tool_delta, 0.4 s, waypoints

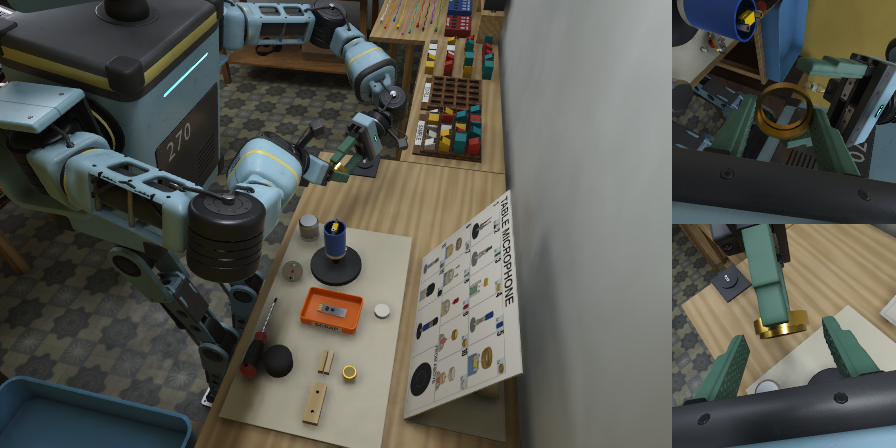R -21 638 806, 55 62 56, 73 -2 -69, 70. L -1 645 829, -63 35 -69, -25 -93 -25, 50. Base. Camera 889, -1 71 70, 100 2 0

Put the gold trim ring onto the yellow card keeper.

R462522432480475535500 L500500500500500500490 B500500500
